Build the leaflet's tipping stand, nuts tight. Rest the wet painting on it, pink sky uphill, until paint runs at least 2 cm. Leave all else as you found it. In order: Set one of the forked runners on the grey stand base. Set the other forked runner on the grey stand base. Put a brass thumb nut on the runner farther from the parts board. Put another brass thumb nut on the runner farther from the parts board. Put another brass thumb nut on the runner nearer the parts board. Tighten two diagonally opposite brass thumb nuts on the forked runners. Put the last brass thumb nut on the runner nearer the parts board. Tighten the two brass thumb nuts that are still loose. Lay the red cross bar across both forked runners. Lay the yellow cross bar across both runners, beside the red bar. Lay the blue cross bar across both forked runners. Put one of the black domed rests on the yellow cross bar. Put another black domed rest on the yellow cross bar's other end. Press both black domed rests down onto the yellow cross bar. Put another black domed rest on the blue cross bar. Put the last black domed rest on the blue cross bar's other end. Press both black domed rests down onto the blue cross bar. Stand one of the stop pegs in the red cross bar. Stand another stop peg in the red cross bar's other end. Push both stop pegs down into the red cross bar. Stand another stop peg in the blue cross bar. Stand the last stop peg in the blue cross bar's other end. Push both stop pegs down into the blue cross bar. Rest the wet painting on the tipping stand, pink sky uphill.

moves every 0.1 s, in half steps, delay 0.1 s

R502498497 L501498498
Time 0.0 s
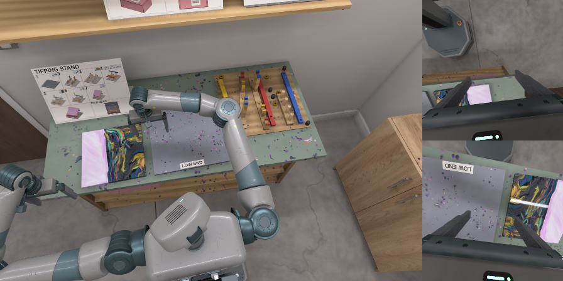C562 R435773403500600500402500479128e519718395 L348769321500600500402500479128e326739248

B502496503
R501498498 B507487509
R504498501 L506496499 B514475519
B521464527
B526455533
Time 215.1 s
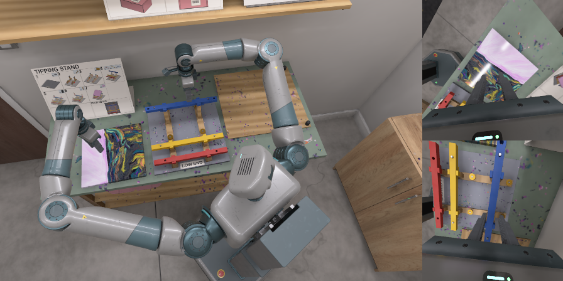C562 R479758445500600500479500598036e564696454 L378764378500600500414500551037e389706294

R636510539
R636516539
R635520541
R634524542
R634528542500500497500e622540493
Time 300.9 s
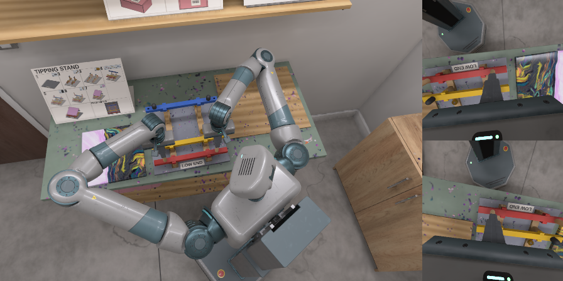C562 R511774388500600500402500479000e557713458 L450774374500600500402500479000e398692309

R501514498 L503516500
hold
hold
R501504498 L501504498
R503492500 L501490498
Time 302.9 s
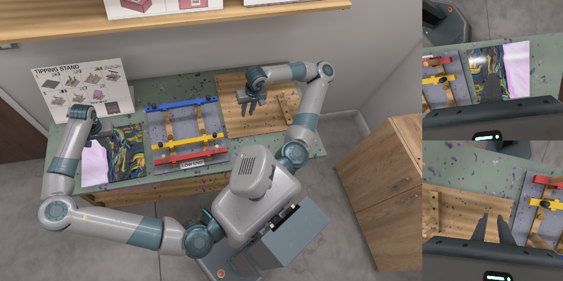C562 R550773432499600499402499478028e627728454 L389763378501600500402501479000e391701292

R606510579 L440504502
R609512574 L469502501
R611512573
R613514569
R614514565
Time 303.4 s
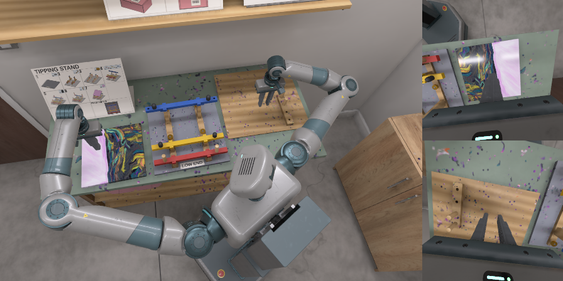C562 R573776449499600499402499478028e652733439 L379764378500600500402500479000e390703294

R616516562
R614518558
R609518551
R600520544e543504447
R575518530e529508462
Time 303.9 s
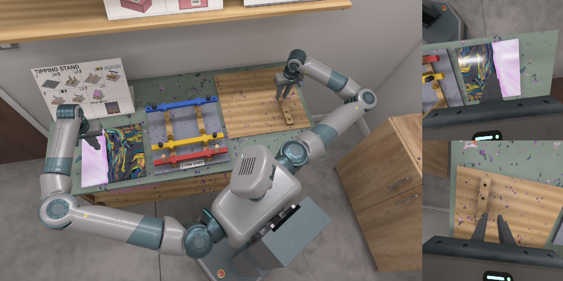C562 R597780462499600499402499478028e668734423 L379764378500600500402500479000e390703294

R551516519
R525508510
hold
hold
hold
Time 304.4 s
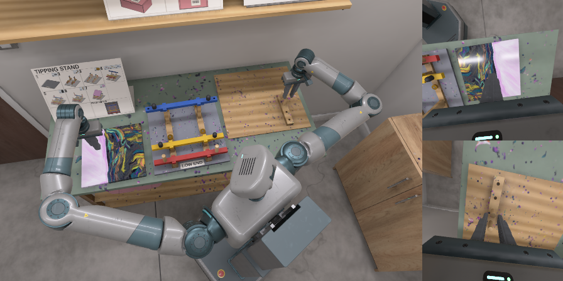C562 R606782466500600500402499478028e672735417 L379764378500600500402500478000e390703294

hold
hold
R498498496
hold
hold
R498498496
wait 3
R500508497
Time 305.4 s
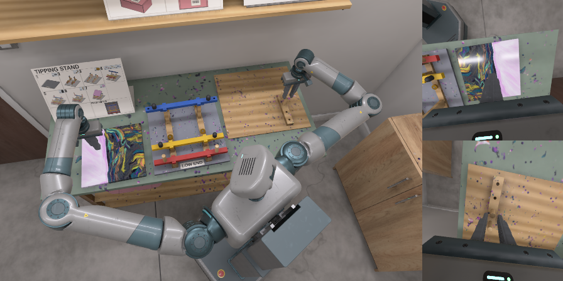C562 R605782466500600500402500478028e672735417 L379764378500600500402500478000e390703294

R501520496
R502540497
R502552497
R500552497
R500542497
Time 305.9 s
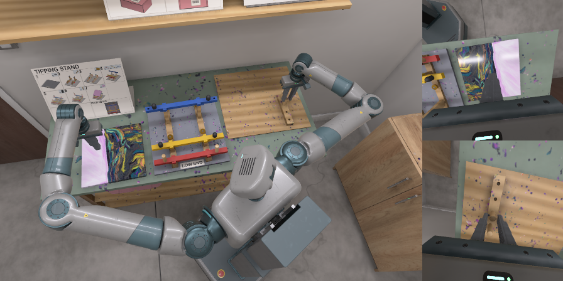C562 R606790465500600500402500478028e673735415 L379764378500600500402500478000e390703294

hold
R501510498
hold
hold
hold
R500496497501500498472
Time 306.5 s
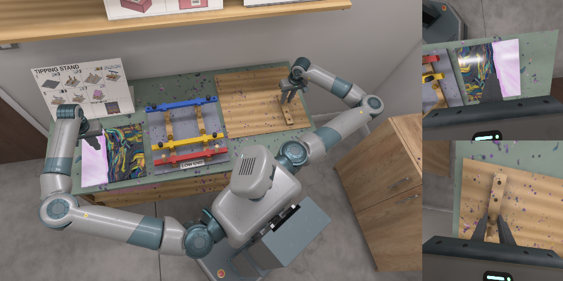C562 R606794465500600500402500478028e674735415 L379764378500600500402500478000e390703294

hold
hold
hold
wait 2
R500486497
R498470499
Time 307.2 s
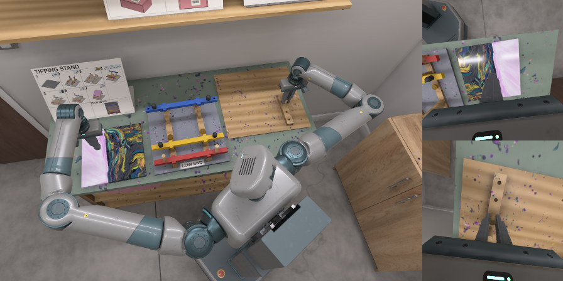C562 R606794465500600500402500478016e674735415 L379764378500600500402500478000e390703294

R498454499
R497444498
R482442494
R463444489
R434444484
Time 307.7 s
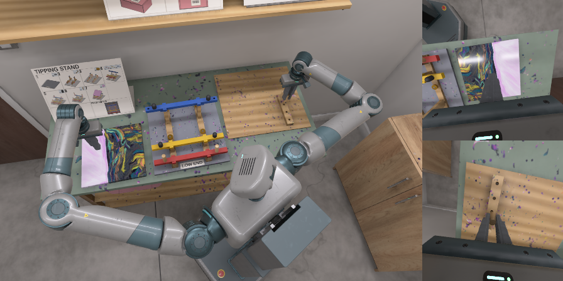C562 R604784465500600500402500478016e672735417 L379764378500600500402500478000e390703294

R406440481
R387438476
R378438474
R375438472e402482591
R374440474 L501498496
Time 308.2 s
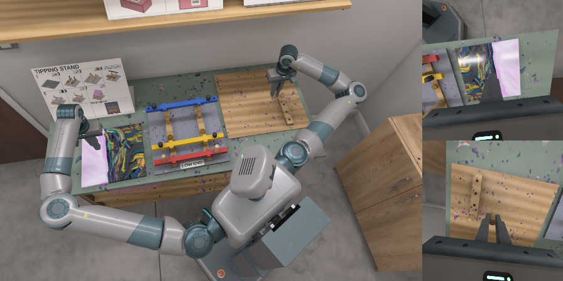C562 R583772462501600500402501478016e659734432 L379764379500600500402500478000e390703294

R374442474
R374444474
R372446472e379460569
R371448471499500502500e383438554
R370450473e387416539
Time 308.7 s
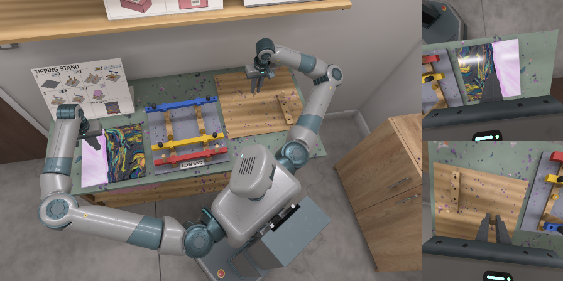C562 R555760457501600500402501478016e635728450 L379764378500600500402500479000e390703294

R371450471e389402526
R371452474e387406519
R371454474e379422516
R370460473e373440514
R367464473e372442505
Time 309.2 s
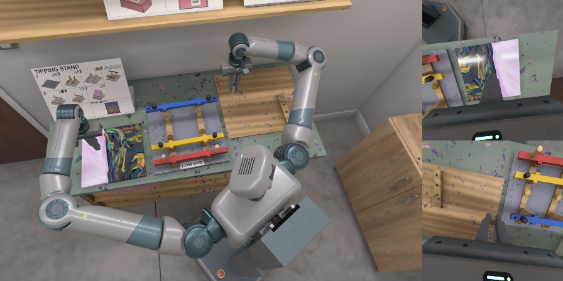C562 R527750451501600500402501479016e610709457 L379764378500600500402500478000e390703294

R367466473e371436494
R367468473e373444488
R368472472e370456486
R365478472e367470483
R365484472e363478478
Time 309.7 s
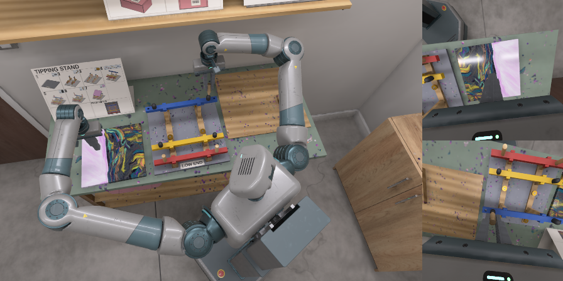C562 R498743446501600499402501479016e583696456 L379764378500600500402500478000e390703294

R364488474e364484471
R364490474
R364492474
R365494472
R365494472
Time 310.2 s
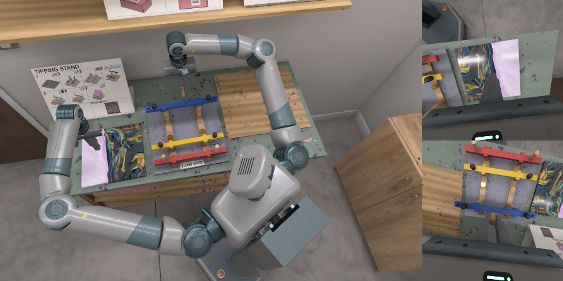C562 R468741441501600499402501479016e554692449 L379764378500600500402500478000e390703294

R365496472
R367500473
R374508476
R387516479
R417536484
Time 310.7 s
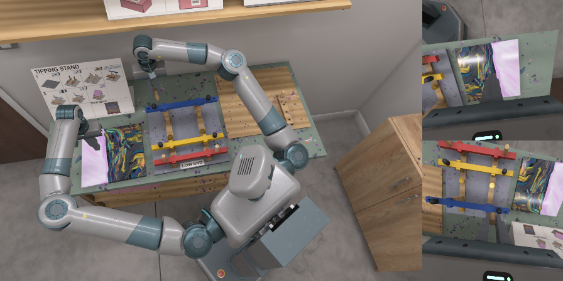C562 R439741435501600499402501479016e524694435 L379764378500600500402500478000e390703293

R449552491
R477556497
R494546501
R501528498
R504512498
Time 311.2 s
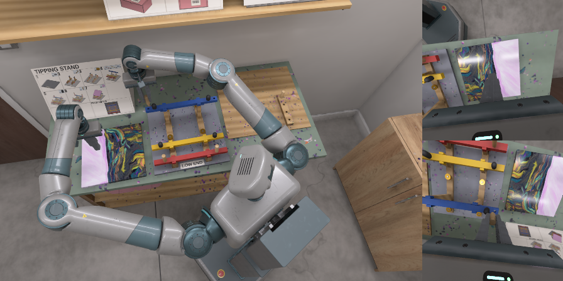C562 R430751434500600500402500479016e513700429 L379764378500600500402500479000e390703294

hold
hold
hold
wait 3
R507498500
R509498502
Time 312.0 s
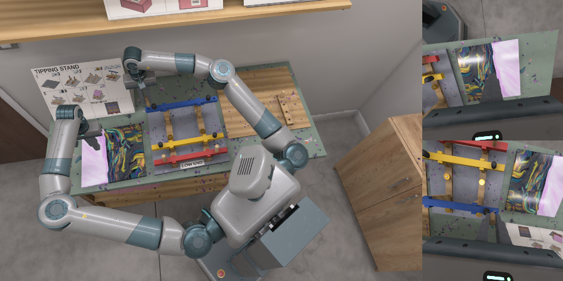C562 R430752433500600500402500478016e514701430 L379764378500600500402500478000e390703294

hold
hold
hold
hold
R498502496
R492506494
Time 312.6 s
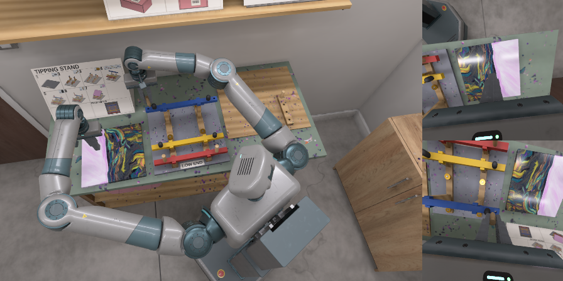C562 R430752434500600500402500479016e514701430 L379764378500600500402500479000e390703294

R490510493
R492512494
R498514496
R501512498
R503508500
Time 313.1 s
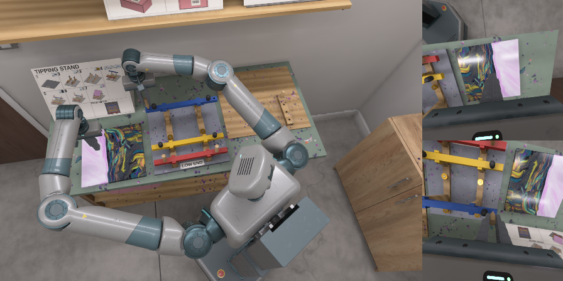C562 R428755433500600500402500479016e512702429 L379764378500600500402500478000e390703294

hold
R503502500
hold
R504502498
hold
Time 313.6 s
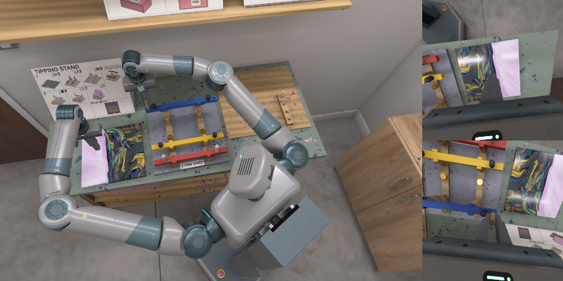C562 R428756433500600500402500478016e512703429 L379764378500600500402500478000e390703294

R507500498
R507500500
R504500501
hold
hold
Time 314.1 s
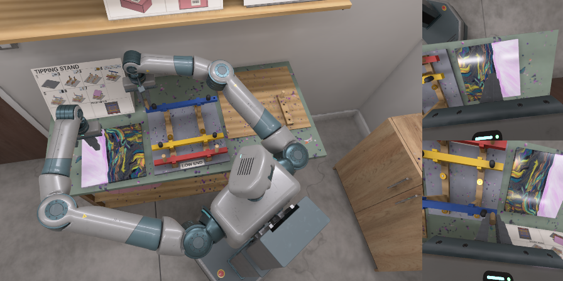C562 R428756433500600500402500478016e513703430 L379764378500600500402500478000e390703294

hold
R503500500500500500512
hold
hold
R504498498
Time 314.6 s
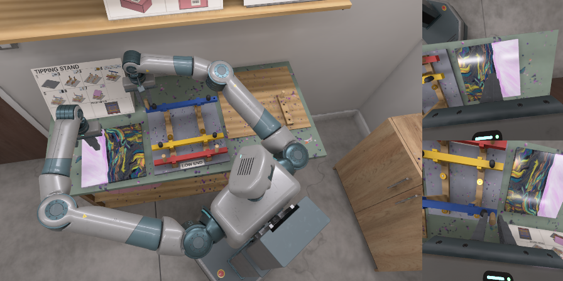C562 R428757433500600500402500479028e512703429 L379764378500600500402500478000e390703294

R504492498
R504480498
R506462499
R504446498
R506442499
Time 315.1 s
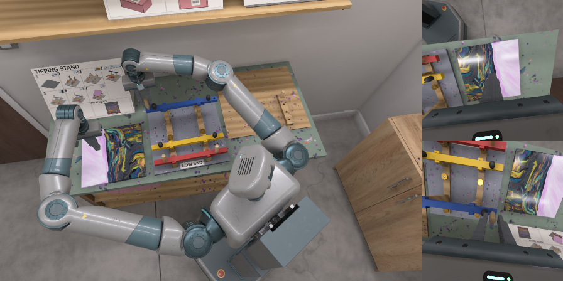C562 R428753433500600500402500478028e512702429 L379764378500600500402500478000e390703294

R510448500e493472480
R528462506
R553478513
R583494521
R608502527
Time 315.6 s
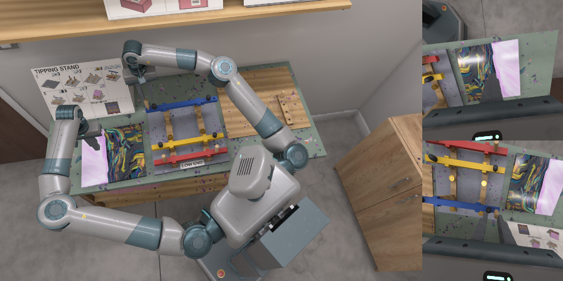C562 R433745434500600500402500478028e515696428 L378764378500600500402500478000e390703294

R624506532
R633510534
R636512534
R637514532
R636516534e624512552
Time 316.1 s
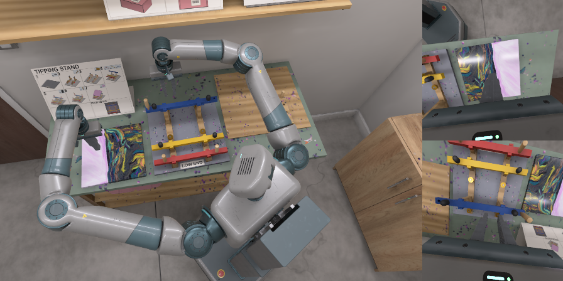C562 R459747441499600500402500478028e540695446 L379764378500600500402500478000e390703293

R636518534e624514545
R636520534e625518538
R636520534e624522532
R634520532
R633522534
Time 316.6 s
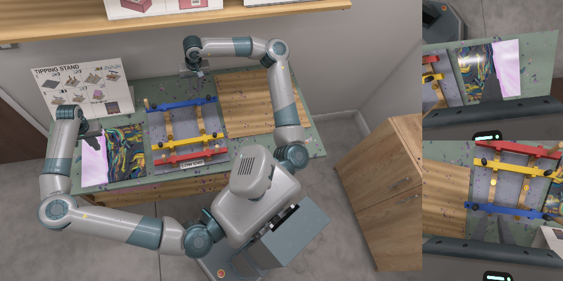C562 R488751448499600500402500478028e569698455 L379764378500600500402500479000e390703293

R633522534
R633524534
R632524531e624534500
R632524531e622534493 L501498498
R632524531e621538487
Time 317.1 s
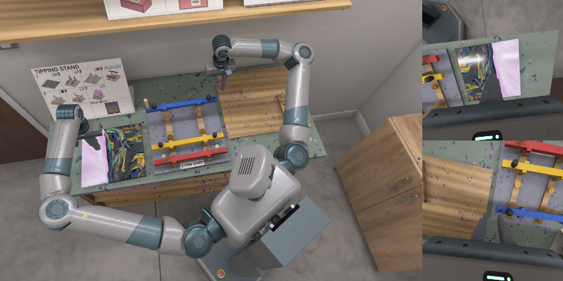C562 R516757456500600500402500478028e597705458 L379764378500600500402500479000e390703294

R631526533e617542482
R631528533
R630528532
R630530532
R630530532
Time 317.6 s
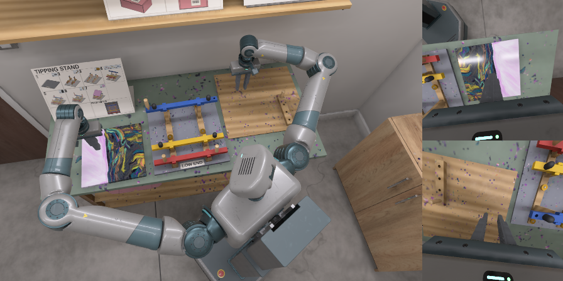C562 R544763463499600499402499478028e624715453 L379764378500600500402500478000e390703294

R630530532
R630530532
R630530532
R628532530
R628534530
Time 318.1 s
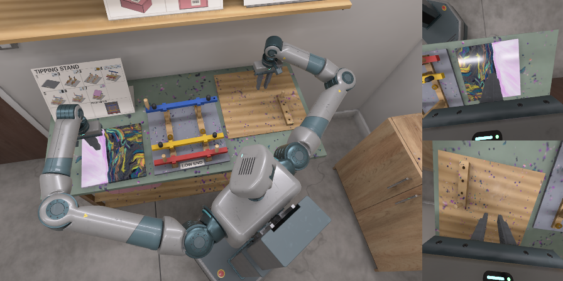C562 R571770470499600499402499478028e646726443 L379764378500600500402500478000e390703294

R628536530
R622540528
R613540527
R591538522
R563532513
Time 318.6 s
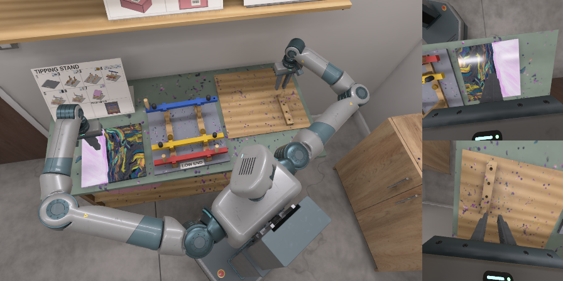C562 R597778476500600499402499478028e662735429 L379764378500600500402500478000e390703294

R535522507
R516512502
hold
hold
hold
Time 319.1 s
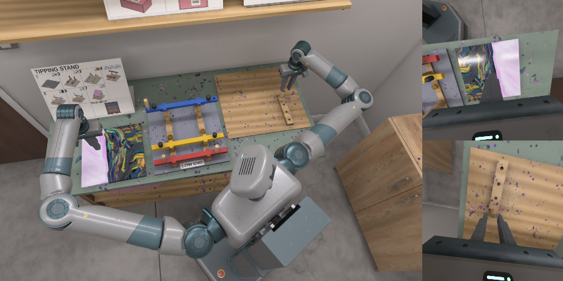C562 R604782478500600499402500478028e666737425 L379764378500600500402500479000e390703294

hold
hold
R498496496
R495496494
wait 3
R500508497502500501500
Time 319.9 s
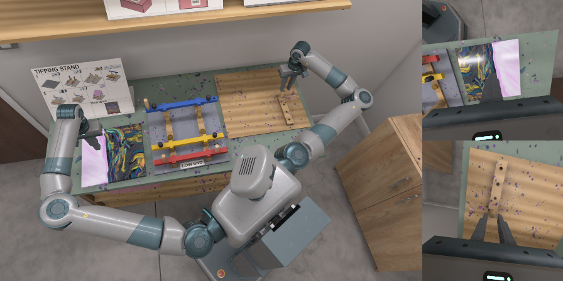C562 R603782478500600499402500479028e666737425 L379764378500600500402500479000e390703294

R500522497
R500540497
R500552497e502512497 Le499504504
R500552497 Le502496507
R500540497
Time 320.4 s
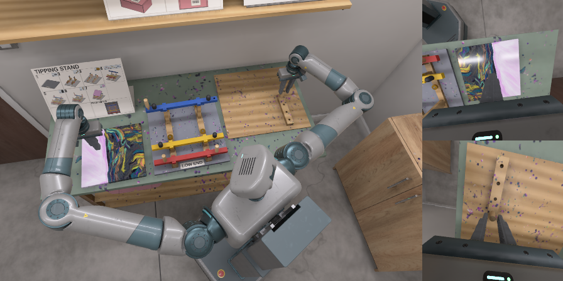C562 R603790478500600500402500479028e667738424 L379764378500600500402500478000e390703294

R500524497
hold
hold
hold
R500498497501500498472
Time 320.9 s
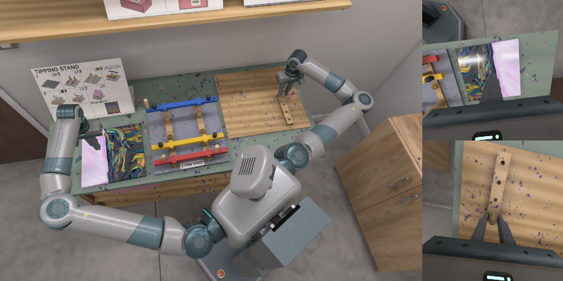C562 R603794478500600500402500478028e668740423 L379764378500600500402500478000e391702294

hold
hold
R501496498500500500500
hold
hold
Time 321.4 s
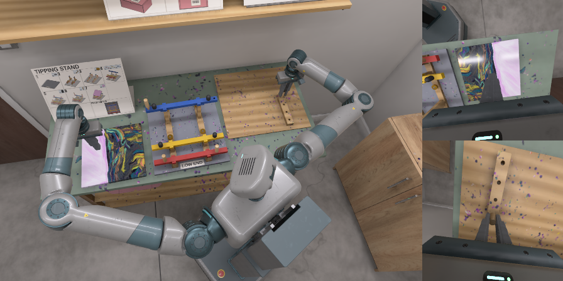C562 R603794478500600500402500479016e668740423 L379764378500600500402500478000e391702294

R500498497
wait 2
R500484497
R500470497
R500452497
R495442496
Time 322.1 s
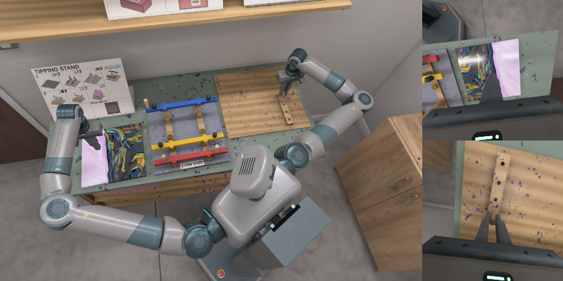C562 R603791478500600500402500479016e667739423 L379764378500600500402500478000e391702294

R480440493
R461442488 L501498498
R431442478 L503490502
R405440470 L508480509
R387442463 L525466527
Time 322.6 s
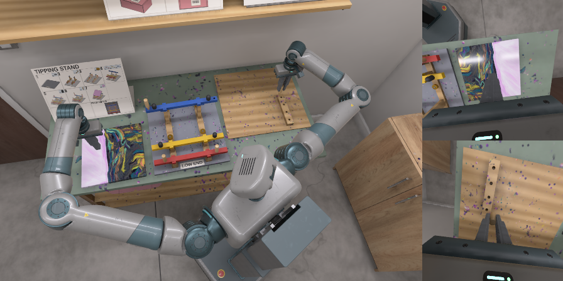C562 R596779476500600501402500479016e664736428 L379763379500600500402500478000e391702294

R378444462 L543456546
R376448460e421444563 L561452565
R375450462e415440561 L574452577
R376452460e406442559 L579456584
R375454459e400448557 L581460588
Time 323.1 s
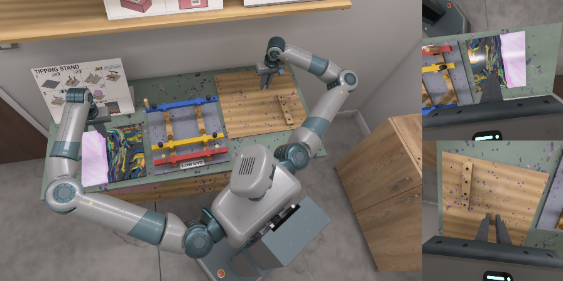C562 R569768468501600501402501479016e648726441 L390754391500600500402500479000e394697304

R372456460e394444552 L583464589500500500500
R371456458 L584466590
R371458458 L586470591e557480600
R372460460 L586476591e563484599
R371462458 L586480591e567488600
